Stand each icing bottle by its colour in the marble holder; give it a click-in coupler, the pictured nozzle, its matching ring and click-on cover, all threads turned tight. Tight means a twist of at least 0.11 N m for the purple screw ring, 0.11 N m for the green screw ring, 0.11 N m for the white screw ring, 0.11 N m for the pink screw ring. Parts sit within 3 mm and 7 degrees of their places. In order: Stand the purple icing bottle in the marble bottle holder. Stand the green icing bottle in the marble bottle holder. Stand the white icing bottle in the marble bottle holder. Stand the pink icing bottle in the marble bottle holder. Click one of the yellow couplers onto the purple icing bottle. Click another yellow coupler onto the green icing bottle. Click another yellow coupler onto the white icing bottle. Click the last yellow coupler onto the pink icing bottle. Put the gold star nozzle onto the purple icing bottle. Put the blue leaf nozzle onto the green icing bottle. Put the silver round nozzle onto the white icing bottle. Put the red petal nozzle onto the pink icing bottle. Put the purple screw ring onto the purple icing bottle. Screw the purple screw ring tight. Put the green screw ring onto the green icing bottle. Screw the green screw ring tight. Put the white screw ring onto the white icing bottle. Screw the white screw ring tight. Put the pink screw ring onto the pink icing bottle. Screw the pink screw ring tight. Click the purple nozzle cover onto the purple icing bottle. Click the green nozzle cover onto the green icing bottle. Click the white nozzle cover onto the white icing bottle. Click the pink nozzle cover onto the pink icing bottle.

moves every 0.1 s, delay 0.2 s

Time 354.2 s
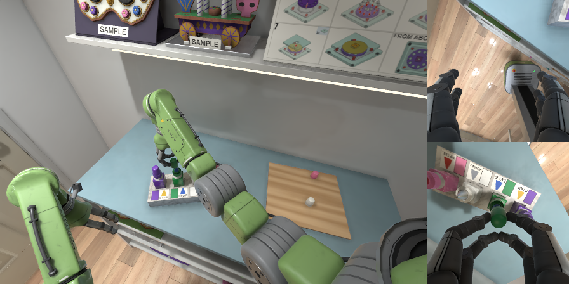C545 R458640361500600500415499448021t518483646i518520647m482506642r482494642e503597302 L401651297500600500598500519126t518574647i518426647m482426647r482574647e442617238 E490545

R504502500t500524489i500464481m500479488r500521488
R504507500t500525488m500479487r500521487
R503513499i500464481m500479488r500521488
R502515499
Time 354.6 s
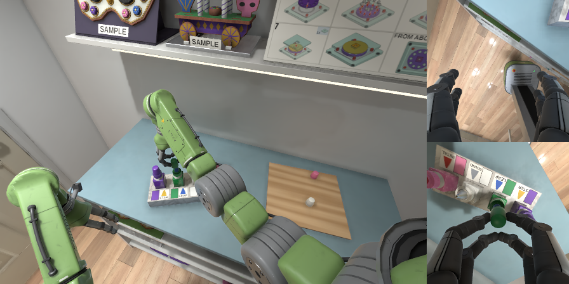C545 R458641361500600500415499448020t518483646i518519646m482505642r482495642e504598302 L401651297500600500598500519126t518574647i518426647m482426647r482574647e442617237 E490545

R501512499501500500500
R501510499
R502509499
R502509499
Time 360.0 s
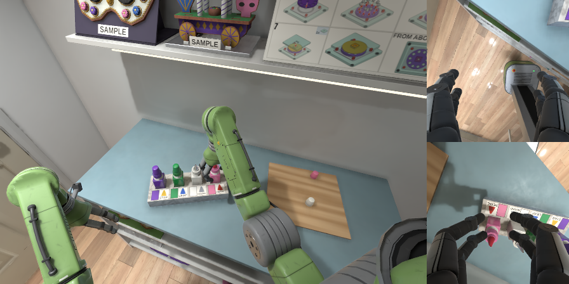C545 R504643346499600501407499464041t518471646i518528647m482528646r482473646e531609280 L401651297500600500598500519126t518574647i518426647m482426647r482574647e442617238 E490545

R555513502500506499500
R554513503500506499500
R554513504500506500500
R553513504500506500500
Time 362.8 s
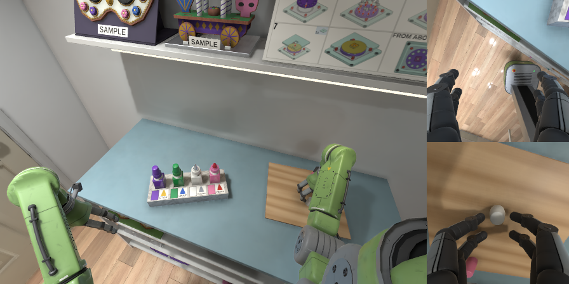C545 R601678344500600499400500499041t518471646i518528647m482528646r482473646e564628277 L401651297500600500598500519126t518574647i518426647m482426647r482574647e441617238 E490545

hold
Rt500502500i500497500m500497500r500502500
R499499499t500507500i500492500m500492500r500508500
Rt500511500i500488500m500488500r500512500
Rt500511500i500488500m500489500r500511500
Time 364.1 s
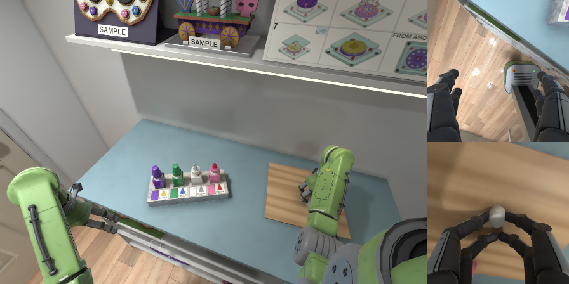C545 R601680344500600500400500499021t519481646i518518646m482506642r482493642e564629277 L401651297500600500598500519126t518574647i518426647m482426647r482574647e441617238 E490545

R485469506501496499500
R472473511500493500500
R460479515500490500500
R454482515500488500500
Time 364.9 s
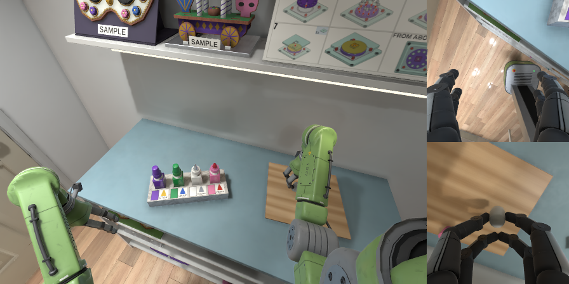C545 R579662351501600501402501480021t518481646i518518646m482506642r482494642e557621280 L401651297500600500598500519126t518574647i518426647m482426647r482574647e441617238 E490545

R451483502500486500500
R451484501500486500500
R450483500500486501500
R450483498499486501500
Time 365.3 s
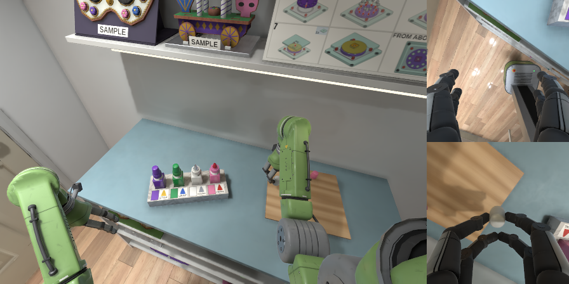C545 R558655353501600501408501460021t518481646i518518646m482506642r482494642e550617280 L401651297500600500598500519126t518574647i518426647m482426647r482574647e442617238 E490545

R451483498500486501500
R451483499500486501500
R450483499500486501500
R450483499500486501500
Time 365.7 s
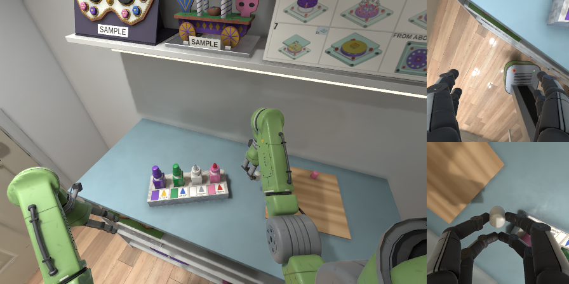C545 R536648353501600501418501442021t518481646i518518646m482506642r482494642e543612280 L401651297500600500598500519126t518574647i518426647m482426647r482574647e442617238 E490545

R451483501500486501500
R451483503500486500500
R450485504500486500500
R450487506500487501500
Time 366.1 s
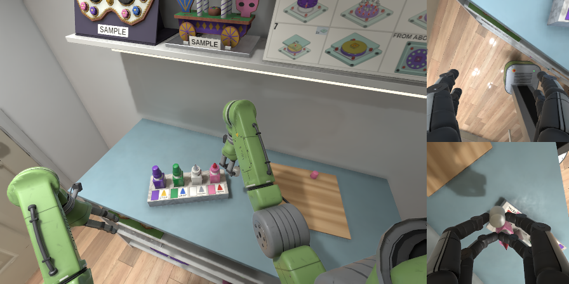C545 R515641353500600501432501426021t518481646i518518646m482506642r482494642e535606283 L401651297500600500598500519126t518574647i518426647m482426647r482574647e442617238 E490545

R451489509500487501500
R453491512501487501500
R457494514501488501500
R466502513501491501500
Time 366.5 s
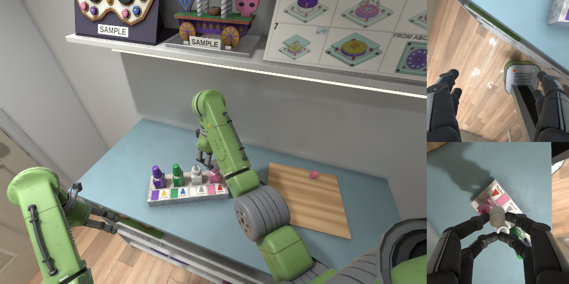C545 R495636355501600500446500416021t518481646i518518646m482506642r482494642e524599290 L401651297500600500598500519126t518574647i518426647m482426647r482574647e442617238 E490545

R476511511501494501500
R488516506501497501500
R497515503
R501509500
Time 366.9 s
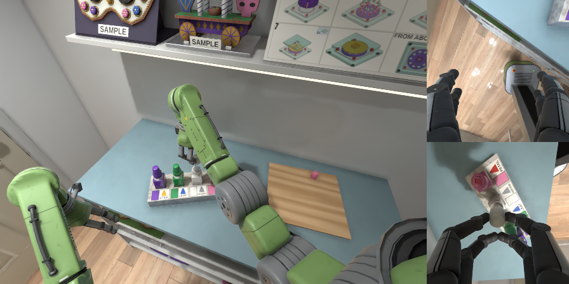C545 R477636361501600500461500408021t518481646i518518646m482506642r482494642e515597298 L401651297500600500598500519126t518574647i518426647m482426647r482574647e442617237 E490545

R502502499500500501500
hold
hold
hold
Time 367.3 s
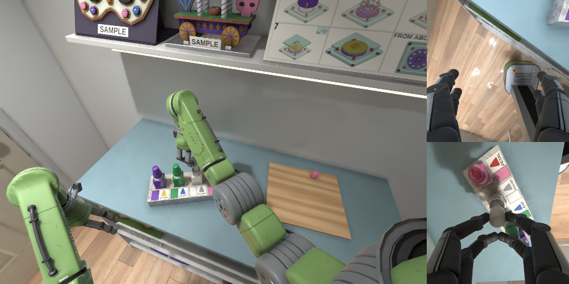C545 R475640361500600500462501407021t518481646i518518646m482506642r482494642e514601298 L401651297500600500598500519126t518574647i518426647m482426647r482574647e442617237 E490545

hold
R502500499
R503500499
R503499499
Re504477494
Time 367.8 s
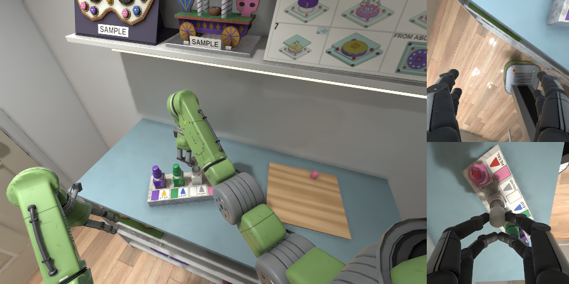C545 R476641362500600500462500407021t518481646i518518646m482506642r482494642e514601298 L401651297500600500598500519126t518574647i518426647m482426647r482574647e442617237 E490545

hold
Ri501484494
R501503499t500518493i501475489m500488494r500513494
R502510499t500524489i501467482m500480488r500520488
R502514499i501466482m500479488r500521488
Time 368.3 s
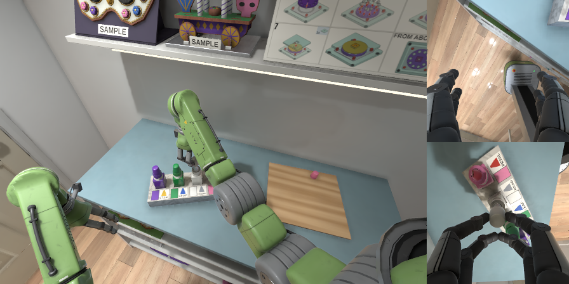C545 R476641362500600500462500407021t518481646i518518646m482506642r482494642e514601298 L401651297500600500598500519126t518574647i518426647m482426647r482574647e442617237 E490545

R502514499t500525489i501465482m500478488r500521488
R501512499i501465482
R501512498i501465482
R501511498i501465481
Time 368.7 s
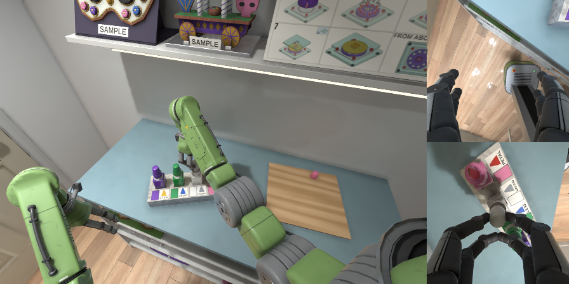C545 R476646362500600500462500407019t518482646i518518646m482505642r482495642e515604298 L401651297500600500598500519126t518574647i518426647m482426647r482574647e442617237 E490545

R502510498i501464481
R502511498i501465481m500479487
R502515498i501465481
R502517498
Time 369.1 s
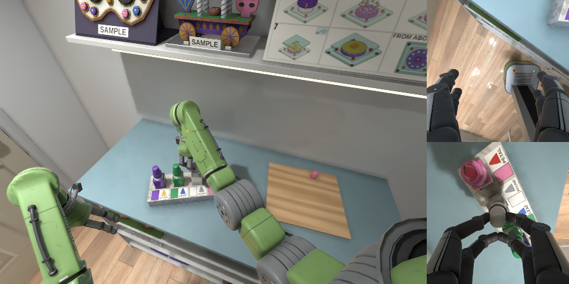C545 R476649362500600501462501407019t518483646i518518646m482505642r482495642e515607298 L401651297500600500598500519126t518574647i518426647m482426647r482574647e442617238 E490545

R502518498
R502519497499500500500
hold
R502515497
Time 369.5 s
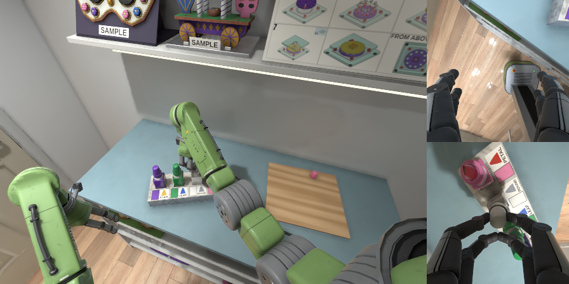C545 R476650363500600502462502407019t518483645i518518645m482505642r482495642e514608299 L401652298500600500598500519126t518574647i518426647m482426647r482574647e441617239 E490545

R502510498
R501504498
R501499498
R501495498
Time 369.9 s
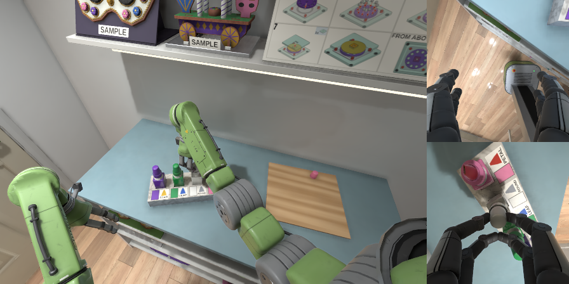C545 R476650363501600501462501407018t518483645i518517645m482505642r482495642e514607299 L401651298500600500598500519126t518574647i518426647m482426647r482574647e442617239 E490545

R501493498
R501492498
R501494498
hold
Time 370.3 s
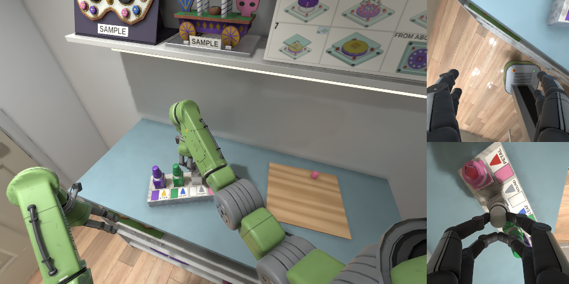C545 R476648361500600501462501407019t518483646i518518646m482505642r482495642e515606297 L401651297500600500598500519126t518574647i518426647m482426647r482574647e442617237 E490545

hold
hold
R501502499
R501506499
hold
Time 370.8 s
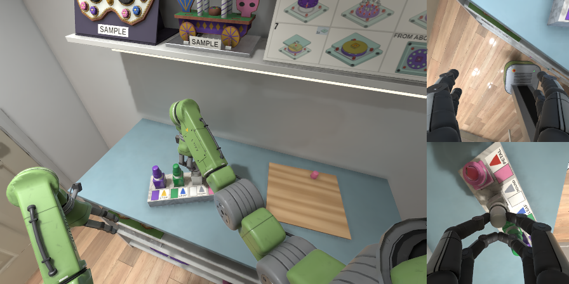C545 R476648362500600501462501407019t518483646i518518646m482505642r482495642e515606297 L401651297500600500598500519126t518574647i518426647m482426647r482574647e442617237 E490545

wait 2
Rt500518492i500471487m500484491r500517491
Rt500506498i500490497m500494498r500506498
Rt500499500i500501500m500501500r500499500
Rt500499500i500501500m500501500
Rt500499500i500502500m500501500r500499500
Rt500498500i500502500m500502500r500498500
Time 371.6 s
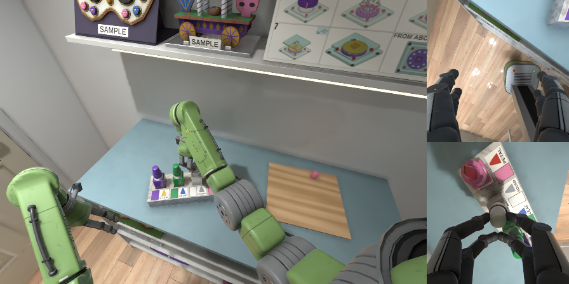C545 R476649362500600501462501407023t518481646i518520647m482506643r482493643e515607297 L401651297500600500598500519126t518574647i518426647m482426647r482574647e442617238 E490545

R501500499t500494500i500505500m500508501r500492501
Rt500489500i500508500m500516502r500484502
Rt500492500i500506500m500517503r500484503
Rt500497501i500503500m500513503r500487503
R501498499m500508502
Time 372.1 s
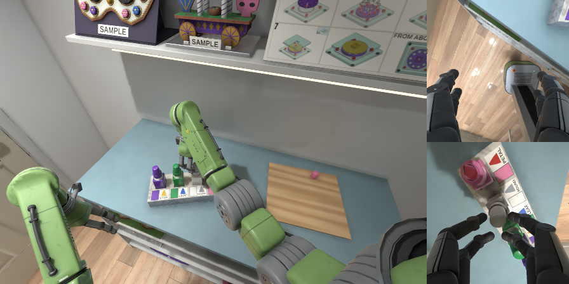C545 R476650362500600501462501407038t518473646i518526647m482517644r482483644e515607297 L401651297500600500598500519126t518574647i518426647m482426647r482574647e442617237 E490545

R501490499t500501500r500496501
R502480498
R508472495
R517471491500501500500m500501500
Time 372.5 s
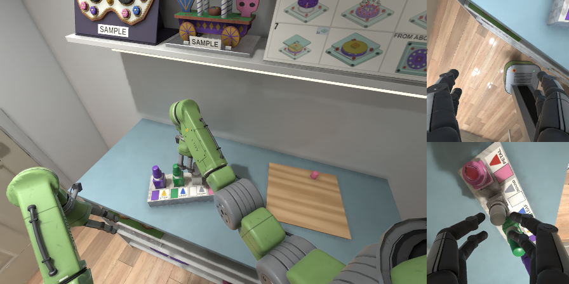C545 R476647362500600501462501407040t518472647i518528647m482527647r482473646e515606297 L401651297500600500598500519126t518574647i518426647m482426647r482574647e442617237 E490545

R531479487500502500500
R543490483499503500500
R551497483499503500500
R553501486499503499500
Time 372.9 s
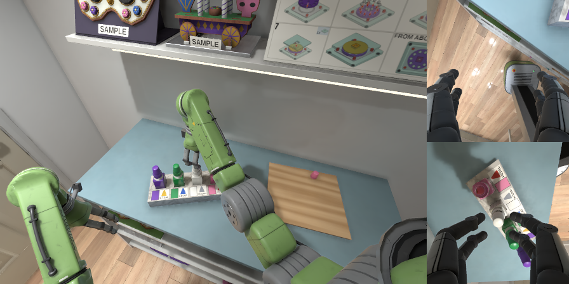C545 R486637358500600501461501408040t518472646i518528647m482528647r482473647e519601294 L401652297500600500598500519126t518574647i518426647m482426647r482574647e442617237 E490545

R553507490499503499500
R552513494499503499500
R552516497500504499500
R552517500500504500500
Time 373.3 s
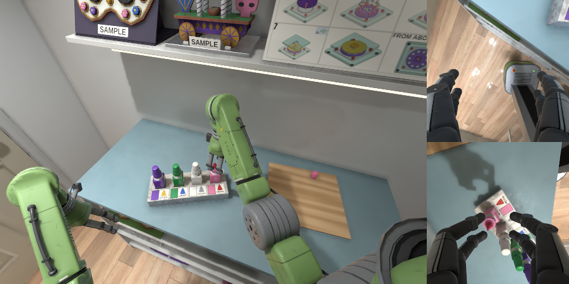C545 R507639353500600501456501410040t518472646i518528647m482528647r482473647e531603286 L401651297500600500598500519126t518574647i518426647m482426647r482574647e442617238 E490545

R552515503500503500500
R552513505499503499500
R551512507499504499500
R551512509500504499500
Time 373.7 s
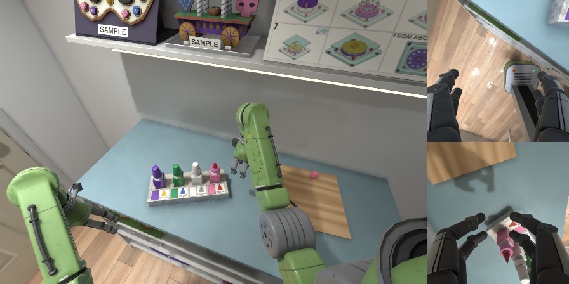C545 R529646355499600501452500412040t518472646i518528647m482528647r482473647e540608282 L401651297500600500598500519126t518574647i518426647m482426647r482574647e442617238 E490545

R551512511501504499500
R551512513501504499500
R550512513500504500500
R549512513500503500500
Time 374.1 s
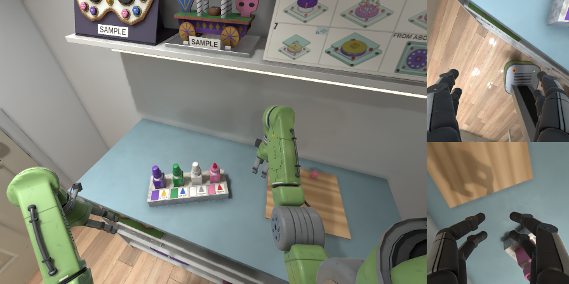C545 R551651360500600500447500415040t518472646i518528647m482528647r482473647e547611285 L401651297500600500598500519126t518574647i518426647m482426647r482574647e442617238 E490545

R549512514501503499500
R549512515501504499500
R550512514501504499500
R550511514501503499500
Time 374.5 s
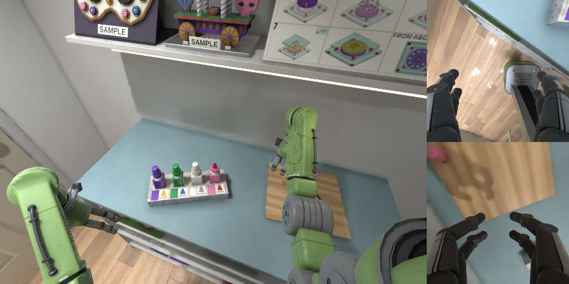C545 R570656365500600500443500418040t518472646i518528647m482528647r482473647e556612292 L401651297500600500598500519126t518574647i518426647m482426647r482574647e441617238 E490545

R549512513501503500500
R549511512501503500500
R548511510501504499500
R545511508
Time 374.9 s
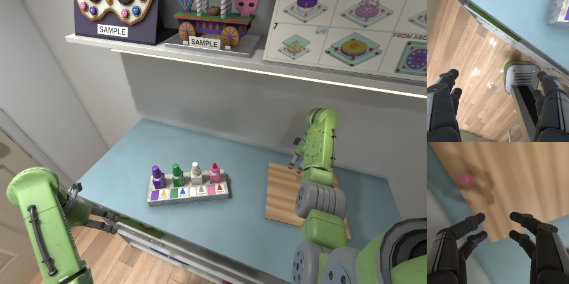C545 R594662373499600499438499421040t518472646i518528647m482528647r482473647e566610300 L401651297500600500598500519126t518574647i518426647m482426647r482574647e441617237 E490545

R537513506501502499500
R528515504501502499500
R515515501
R506513500
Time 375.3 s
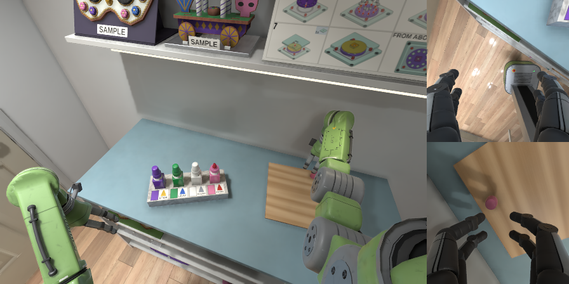C545 R612668376499600499435499424040t518472646i518528647m482528647r482473647e577604307 L401651297500600500598500519126t518574647i518426647m482426647r482574647e441617237 E490545

R500508500
hold
hold
hold
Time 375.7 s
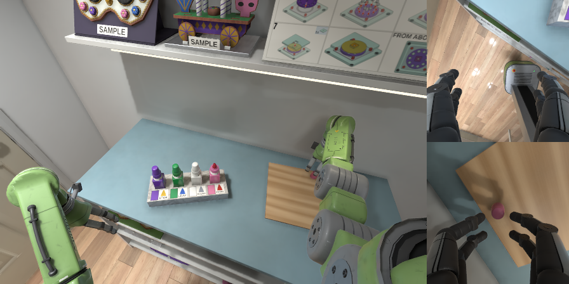C545 R615673377500600500435500424040t518472646i518528647m482528647r482473647e580604308 L401651297500600500598500519126t518574647i518426647m482426647r482574647e441617237 E490545

hold
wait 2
R497498498
hold
hold
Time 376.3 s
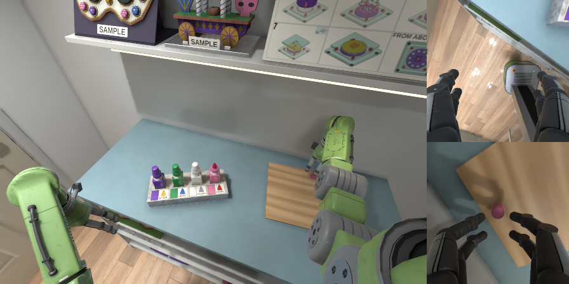C545 R615673377500600500435500424040t518472646i518528647m482528647r482473647e579604308 L401651297500600500598500519126t518574647i518426647m482426647r482574647e441617237 E490545

hold
R500507499
R501516499
R500517498
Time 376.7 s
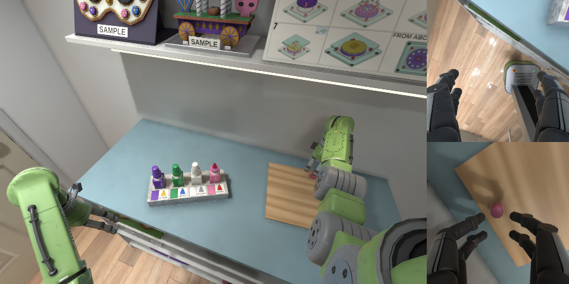C545 R615673377500600500435500424040t518472646i518528647m482528647r482473647e579604308 L401651297500600500598500519126t518574647i518426647m482426647r482574647e441617237 E490545

R499513499
R499508498
hold
hold
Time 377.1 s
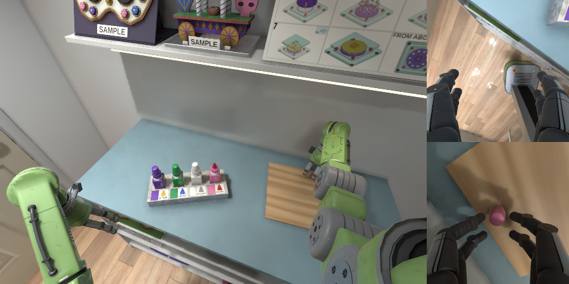C545 R615680377500600500435500424040t518472646i518528647m482528647r482473647e579605309 L401651297500600500598500519126t518574647i518426647m482426647r482574647e441617237 E490545

hold
Rt500505500i500494500m500494500r500505500
Rt500511500i500489500m500489500r500511500
Rt500512500i500488500m500488500r500512500
Rt500501499i500497499m500497499r500502499
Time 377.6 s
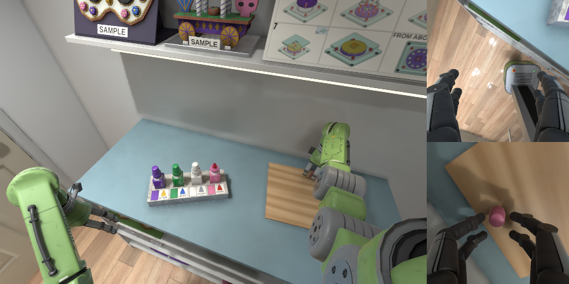C545 R615681377500600500435500424038t518473646i518527647m482527647r482473647e580605309 L401651297500600500598500519126t518574647i518426647m482426647r482574647e441617237 E490545

Rt500503498i500493497m500494497r500506497
Rt500508496i500486494m500489495r500510495
Rt500512496i500484494m500486495r500514495
Ri500486495
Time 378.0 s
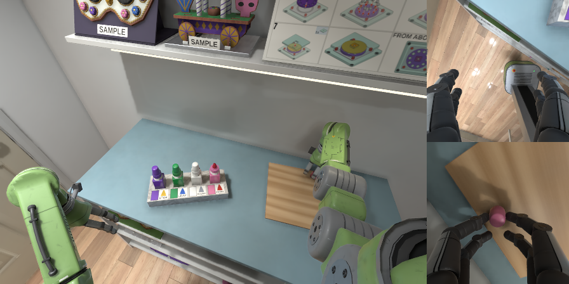C545 R615681377500600500435500424025t518479646i518520646m482518646r482482646e580605309 L401651297500600500598500519126t518574647i518426647m482426647r482574647e441617237 E490545

R499493499t500512496i500485495m500494498
R499483499
R494473500
R486468501500498500500t500510497
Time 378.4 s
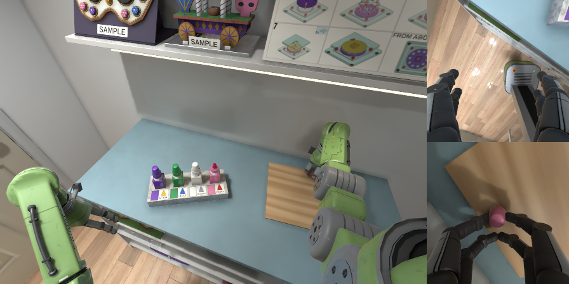C545 R615680377500600500435500424021t518481646i518518646m482506642r482493642e579605308 L401651297500600500598500519126t518574647i518426647m482426647r482574647e441617237 E490545

R473470502500495500500
R458477501499492501500
R449482499499490501500
R447484495499490500500
